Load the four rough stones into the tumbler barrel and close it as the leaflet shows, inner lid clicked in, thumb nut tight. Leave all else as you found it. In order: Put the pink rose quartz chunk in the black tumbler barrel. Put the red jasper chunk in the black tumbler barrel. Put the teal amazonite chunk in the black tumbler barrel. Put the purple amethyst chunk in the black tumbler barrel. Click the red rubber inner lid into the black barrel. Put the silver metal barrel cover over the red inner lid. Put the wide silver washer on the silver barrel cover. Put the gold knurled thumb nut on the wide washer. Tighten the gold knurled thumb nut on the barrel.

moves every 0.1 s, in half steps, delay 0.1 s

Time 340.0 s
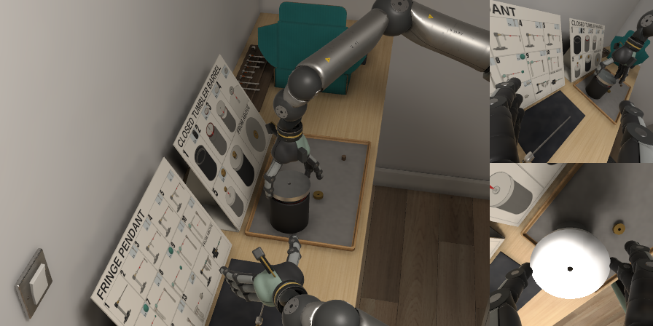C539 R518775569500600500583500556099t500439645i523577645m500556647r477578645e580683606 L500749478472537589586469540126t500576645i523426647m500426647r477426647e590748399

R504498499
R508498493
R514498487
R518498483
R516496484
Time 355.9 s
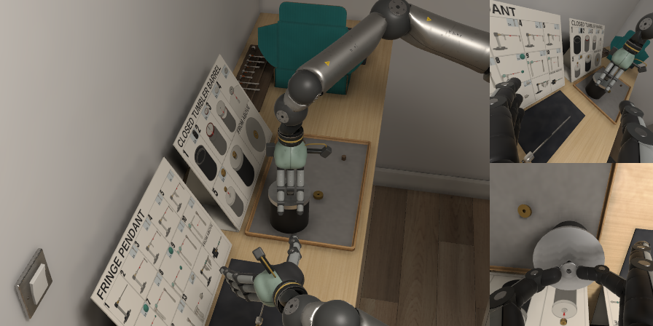C539 R519778567500600500494500400017t500479629i523587641m500514631r477591638e579686606 L500749478472537589586469540126t500576645i523426647m500426647r477426647e590748399

R503520501
R503512501
hold
hold
Rt500503499i500504498m500495498
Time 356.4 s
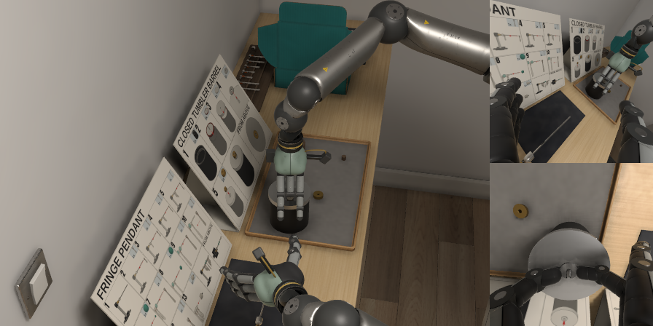C539 R519782567500600500494500400017t500479629i523587641m500514631r477591638e578688606 L500749478472537589586469540126t500576645i523426647m500426647r477426647e590748399

R503498501500502500500t500501499i500501499m500498499
Rt500499500i500499500m500501500
R504498501500498500500i500498501
R504490501t500499500i500501500m500502500
R503480501t500498500m500502500
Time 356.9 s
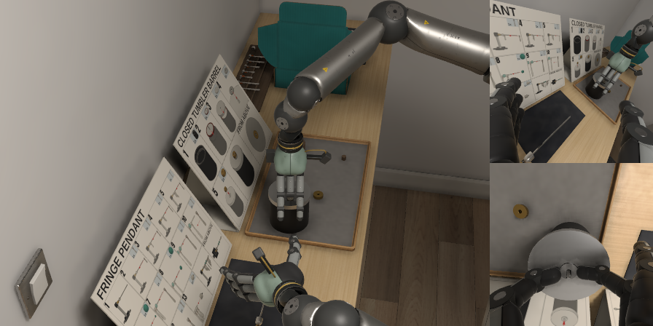C539 R519782567500600500494500400018t500478629i523586641m500514631r477591638e578688606 L500749478472537589586469540126t500576645i523426647m500426647r477426647e590748399

R503464501t500496500i500507496m500507500r500505496
R503456503t500493501i500509493m500510500r500508493
R503460503t500491500i500510492m500511500e506472487
R503472501t500494500m500508500r500508494e506474485
R504486501t500497500i500506495
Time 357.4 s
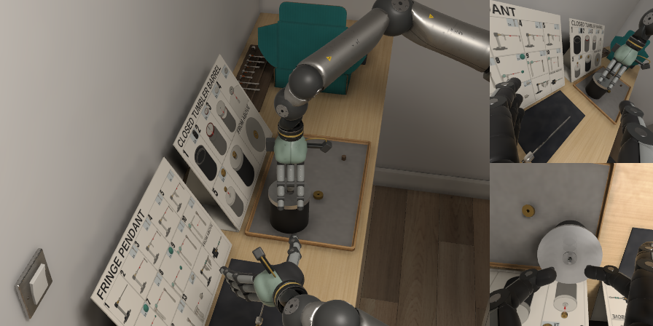C539 R519772568500600500494500400038t500470629i523594636m500526631r477595636e581681605 L500749478472537589586469540126t500576645i523426647m500426647r477426647e590748399

Rt500499500i500504497r500506495
Rt500501500i500504497
Rt500501500r500504496
Ri500504496
Rt500495506i500504496m500506505r500504497
Rt500483514m500520514
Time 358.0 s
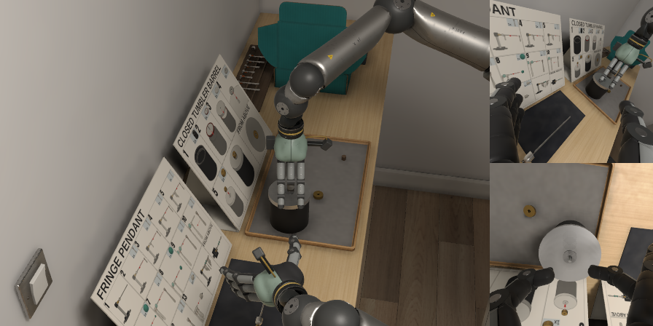C539 R519772568500600500494500400040t500470629i523598633m500528631r477599633e581680605 L500749478472537589586469540126t500576645i523426647m500426647r477426647e590748399

Rt500469517i500502498m500535516
Rt500464511i500505496m500538509
Rm500525502
R503498501t500482499m500512499
Rt500491498
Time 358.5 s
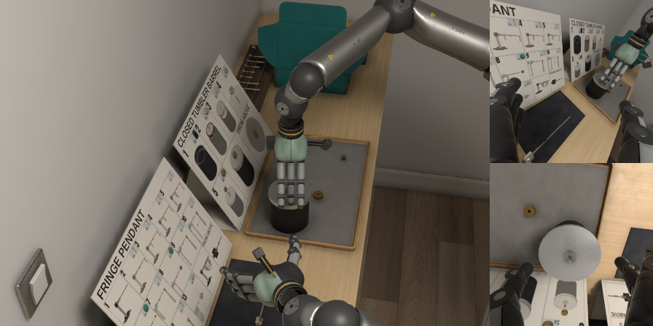C539 R519772568500600500494500400123t500431646i523600631m500572647r477603629e581680605 L500749478472537589586469540126t500576645i523426647m500426647r477426647e590748399

Rt500495499i500502498
Rt500502499m500498500
R506498506500492500500t500507500m500494500
R513498513500482500500t500510500m500491500
R522498522500466500500t500511500m500490500
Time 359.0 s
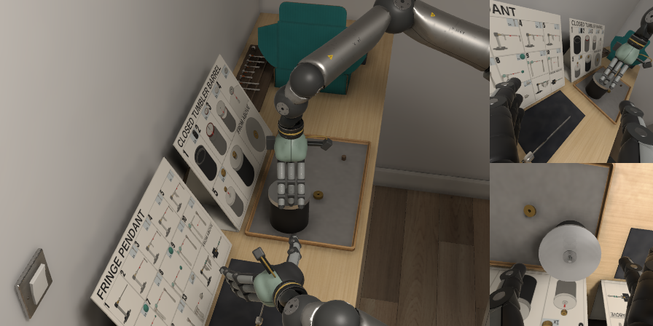C539 R519772568500600500499500400121t500430645i523601631m500570647r477603629e581680606 L500749478472537589586469540126t500576645i523426647m500426647r477426647e590748399

R530498532500450500500t500509500m500490500
R536498538500436500500t500507500m500490500
R539500542498426501500t500505500m500489500
R538506542498424501500t500505500m500489500e526476533
R536514538500424500500t500506499m500489500e523478524
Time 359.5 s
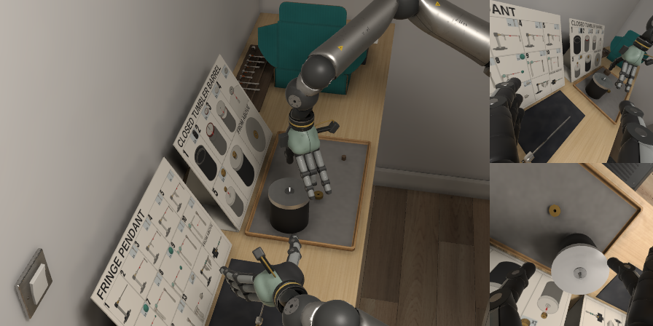C539 R527772576500600500545500411096t500441646i523601631m500555647r477603629e586675614 L500749478472537589586469540126t500576645i523426647m500426647r477426647e590748399

R532522533500426500500t500507499m500489500
R529528530500426500500t500508499m500488500
R526538527500424500500t500508500m500488500e505512521
R523544524500424500500t500509500m500488500e498528524
R520548521500424500500t500509500m500489500e494538527
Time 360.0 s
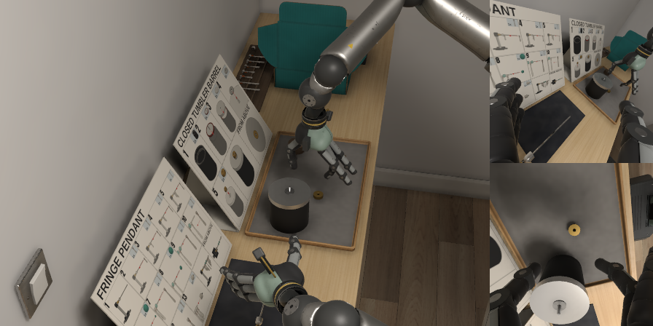C539 R535781585500600500595500469067t500451645i523601631m500536647r477603629e591675623 L500749478472537589586469540126t500576645i523426647m500426647r477426647e590748399

R519548519500426500500t500509500m500495500e494532521
R519546519500430500500t500509500m500496500e496534520
R516540516500440500500t500510500e497528516
R512528511498458501500t500511500e497528516
R508516506498474501500t500502500i500502498m500495499r500499501e499524515
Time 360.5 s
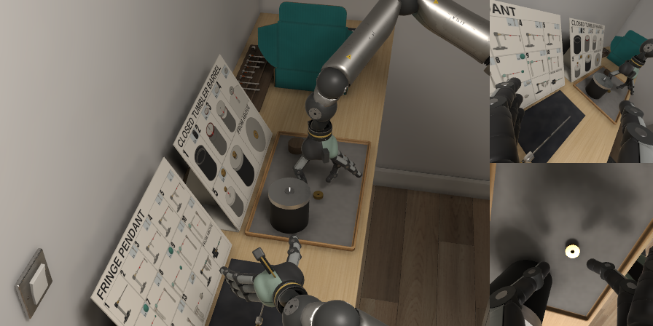C539 R539792589500600500597500526048t500463645i523601631m500528647r477603629e590681627 L500749478472537589586469540126t500576645i523426647m500426647r477426647e590748399

R506508504t500504499i500499501m500491498r500494505e498518507
Rt500502500i500502498m500501500r500499500e499508503
Rm500501500r500501499
Rt500503500i500503497m500504501
Ri500504497
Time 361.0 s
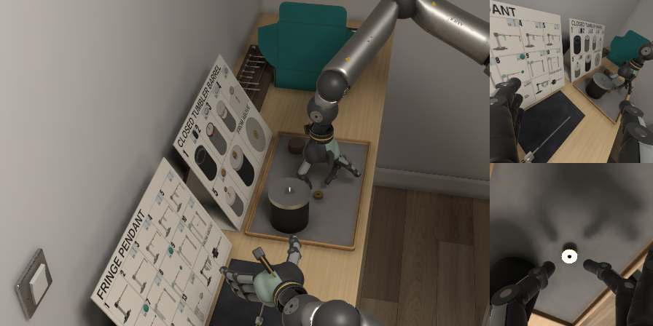C539 R540794590500600499593500537038t500469645i523600632m500525646r477602630e591685630 L500749478472537589586469540126t500576645i523426647m500426647r477426647e590748399

hold
R501498502i500502498m500501500
hold
hold
hold
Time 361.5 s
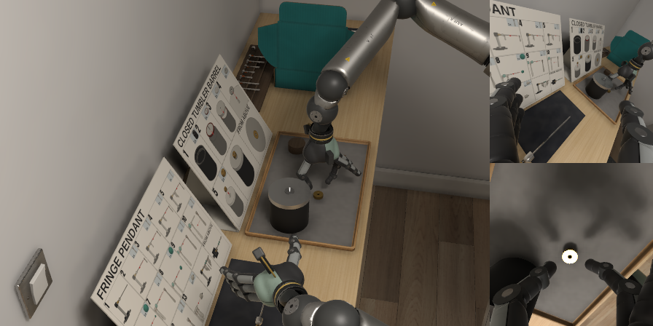C539 R540794590500600500593500537038t500471645i523602629m500527647r477603629e590685630 L500749478472537589586469540126t500576645i523426647m500426647r477426647e590748399

R503506501501502502500
R502516499501506502500
R502530499500510500500
R501538497500510500500
R502534499
R503522501500502500500
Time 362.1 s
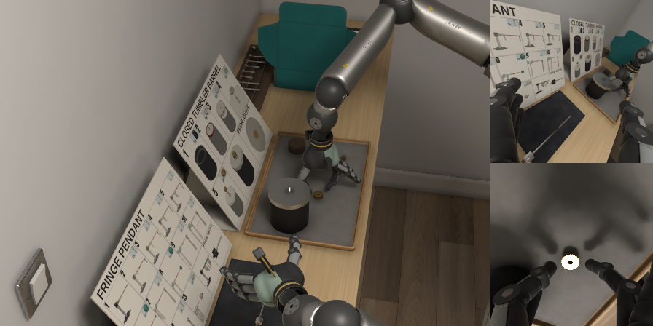C539 R540801590500600500595500531038t500471645i523602629m500527647r477603629e588690629 L500749478472537589586469540126t500576645i523426647m500426647r477426647e590748399

R501510502
hold
hold
hold
Rt500501500m500498500
R503500501t500505500m500495500
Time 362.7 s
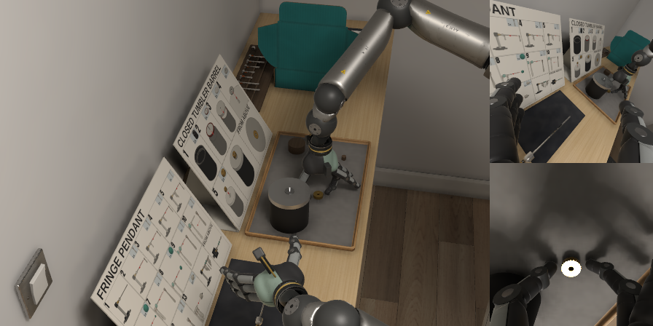C539 R539803590500600500595500531038t500471645i523602629m500527647r477603629e588691629 L500749478472537589586469540126t500576645i523426647m500426647r477426647e590748399

Rt500508500m500491500
Rt500511500m500488500
R502500499t500503499m500493498
Rt500510497i500495504m500482494r500495504
Rt500517493i500494505m500473488r500494505
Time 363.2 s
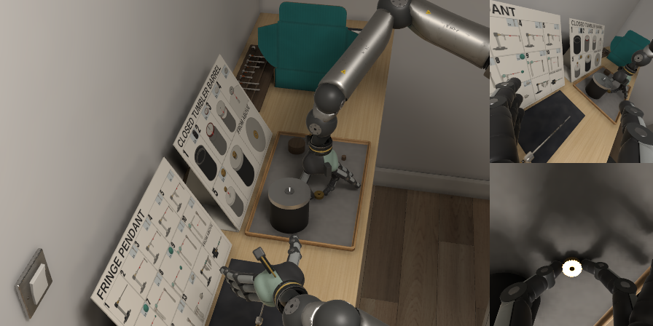C539 R539803590500600500595500531021t500479644i523601630m500519646r477602630e588691629 L500749478472537589586469540126t500576645i523426647m500426647r477426647e590748399

R503496501500498500500i500494505m500476490r500494505
R503484501500492500500t500510497i500494505m500487496r500494505
R503468501500484500500t500508498i500494505m500491497r500494505
R503440501500470500500i500493505r500493505
R503414501500458500500i500493504r500493504
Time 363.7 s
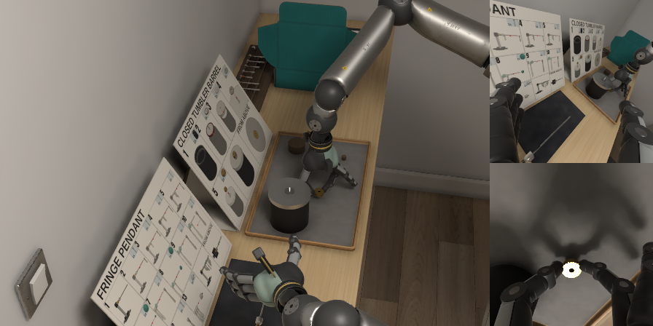C539 R539797590500600500590500543019t500481644i523592638m500518646r477592638e589686629 L500749478472537589586469540126t500576645i523426647m500426647r477426647e590748399

R503396501500448500500i500496503m500489496r500494504
R503388501500442500500i500495503r500493504
R503386501500440500500t500509497i500495503m500486495r500493504e534422482
R502386499499438498500t500511496i500498501m500483494r500496502e536424475
R493390492499434498500t500513495i500498501m500480492r500497501e528434463
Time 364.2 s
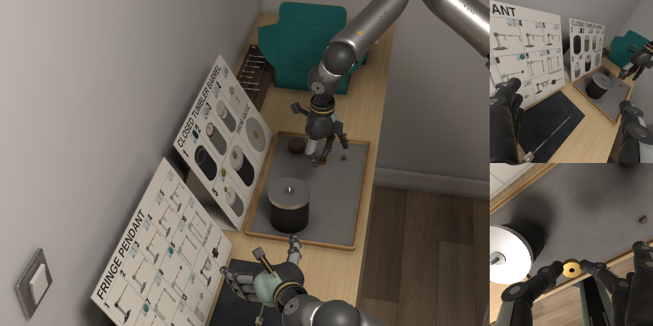C539 R539768589500600500556500583019t500481644i523585642m500518646r477582643e599666626 L500749478472537589586469540126t500576645i523426647m500426647r477426647e590748399

R480396479500428500500t500515494i500498501m500478490r500497501e516442448
R460426457500424500500t500517493m500476489r500497501e489460425
R440456436499422498500i500498501m500474488r500497501e465482404
R429488427499424498500t500518493e452504396
R429516427498426501500i500498501
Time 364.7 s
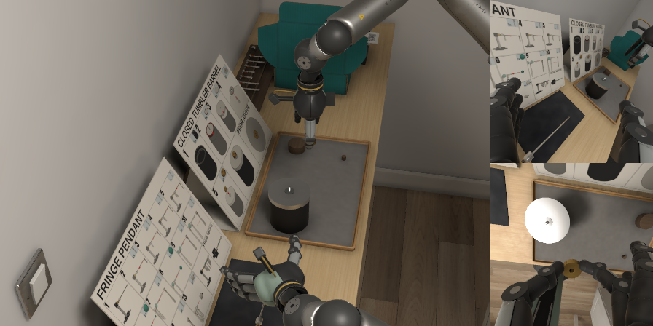C539 R529750579500600500496500600018t500482644i523583643m500517646r477578645e598657611 L500749478472537589586469540126t500576645i523426647m500426647r477426647e590747399

R450546447498432501500
R473568471499438503500
R493574492499450503500
R503566501499464503500
R503550503499474503500
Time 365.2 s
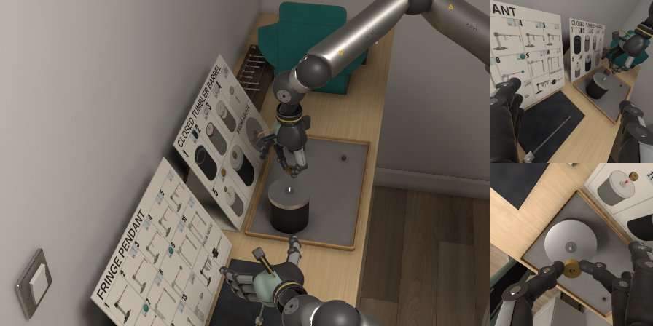C539 R518767569500600500441500581017t500482644i523581644m500517646r477578645e587665595 L500749479472537589586469540126t500576645i523426647m500426647r477426647e590748399

R503536501500482500500t500515494i500499500m500477490
R503518501500492500500t500509497m500485495r500499501
Rt500507498i500498500m500489497
Ri500497501m500488496
hold
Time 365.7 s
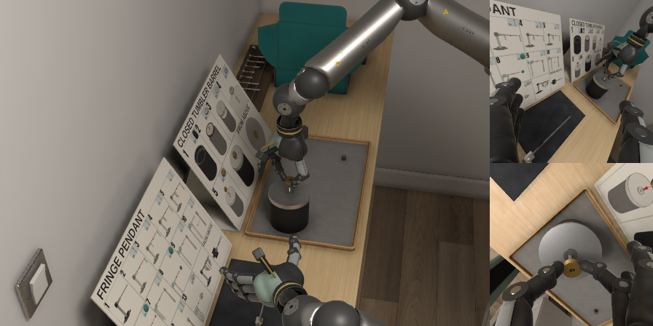C539 R518772569500600500435500576019t500481644i523579645m500518647r477577646e586667595 L500749478472537589586469540126t500576645i523426647m500426647r477426647e590748399

hold
hold
R503500497504500501500
R503502495508500499500
R502504493510500499500
R502506493508500499500
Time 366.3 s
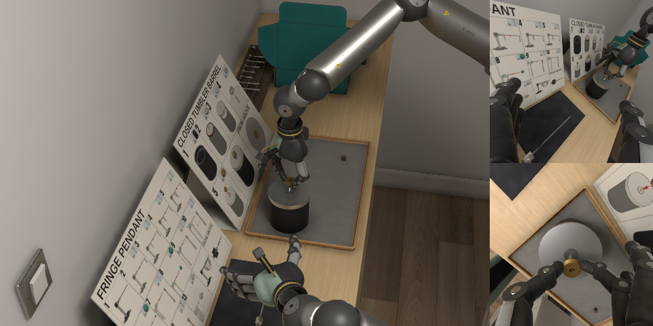C539 R518772568501600504435498576019t500481644i523577645m500518647r477577646e585668591 L500749478472537589586469540126t500576645i523426647m500426647r477426647e590748399

R503510497506500498500
R503514501
R503516503
R505518502t500510496m500485494r500501499
R504510501t500509497m500486495
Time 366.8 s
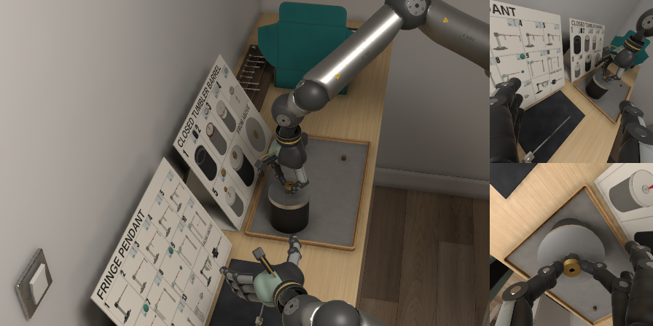C539 R518776567502600507435496576019t500481644i523577645m500518646r477577646e583670589 L500749478472537589586469540126t500576645i523426647m500426647r477426647e590748399

hold
R505502503t500510497m500483494
Rt500512495m500480492
Rt500509496m500484494
R505500503t500503499m500494499
R504498501t500499500m500501500
R504498501498498501500
R503498503496496501500t500499500m500501500
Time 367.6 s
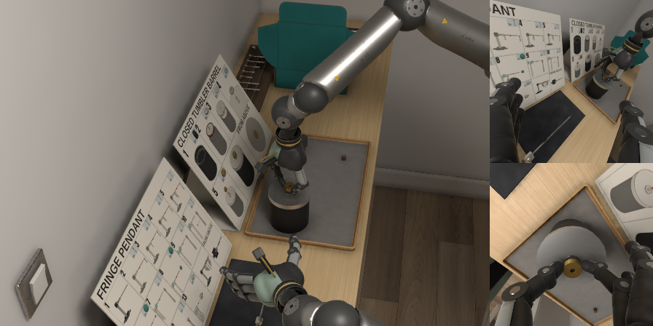C539 R518776567501600507434496575022t500481644i523577645m500521647r477578645e583670589 L500749478472537589586469540126t500576645i523426647m500426647r477426647e590748399

R503498503494494502500t500498500
R503498503494494502500t500496500m500502500
R503498503494496502500t500492500i500508496m500506499r500508496
R503498503494496500500i500516491m500506500r500514493
R503498503496496499500t500495501i500517490m500503500r500514492
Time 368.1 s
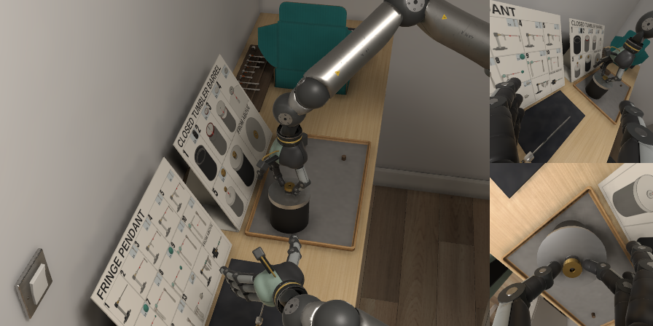C539 R518776567500600502431499572033t500475644i523584642m500525646r477584642e584669593 L500749478472537589586469540126t500576645i523426647m500426647r477426647e590748399

R503498501496496501500i500516490r500513491
Ri500510493r500512491
Ri500507494
Rr500506496
Ri500502498r500503498
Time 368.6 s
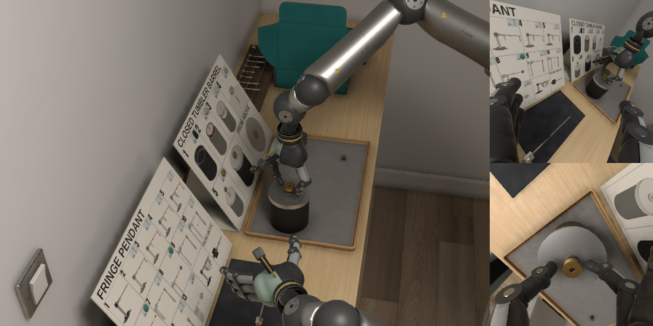C539 R518776567500600500430500571036t500472645i523601631m500526646r477601630e584669594 L500749478472537589586469540126t500576645i523426647m500426647r477426647e590748399

R503498503t500502500m500499500
R504498505t500506500i500501499m500495500
R504496507t500509500m500492500
Rt500505500m500490500
R503498503t500505500m500495500
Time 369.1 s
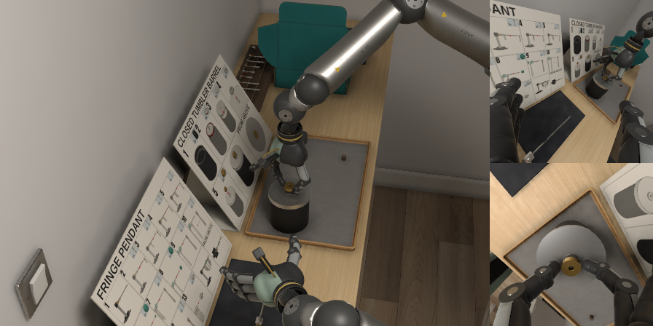C539 R518776568500600500430500571025t500478645i523602629m500520647r477602629e584669594 L500749478472537589586469540126t500576645i523426647m500426647r477426647e590748399

R503500503t500502500m500499500
Rt500509497i500498502m500489496r500499501
Rt500516494i500496504m500479491r500496504
R503502503500504500500t500520491i500494505m500472486r500493506
R503502503500528500500i500494505m500473487r500493506
R503502501500556500500t500520492i500494505m500473487r500493505
R503502501500586500500t500519492i500493505r500493505e486536526
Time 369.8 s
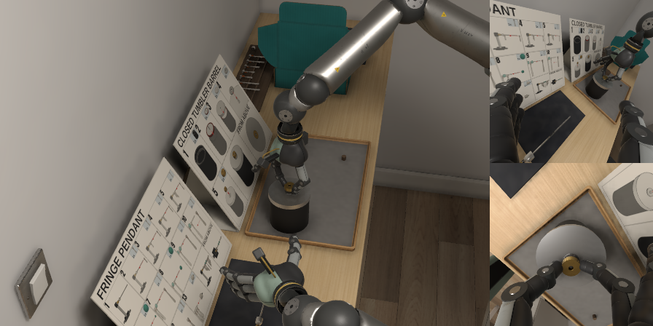C539 R518776568500600500440500580019t500480644i523596634m500517646r477596635e584670596 L500749478472537589586469540126t500576645i523426647m500426647r477426647e590748399

R503500501500604500500i500493505
R503500503500612500500i500493504r500493504
R504500501500614500500i500493504
R504500501500616500500i500494504r500495503
R504502501500614500500i500494503r500495503
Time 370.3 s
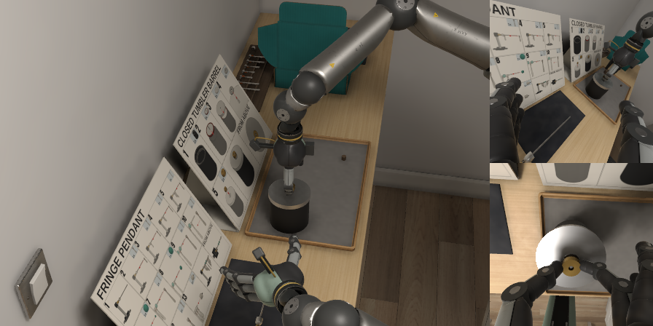C539 R518776568500600500534500594019t500480644i523586641m500517646r477586641e581679603 L500749478472537589586469540126t500576645i523426647m500426647r477426647e590748399

R504500501500612500500e492526509
R504500501500614500500
R504502501500614500500i500497501e492522503
R503500501499614498500e496508495
R503500501499614498500e496508493
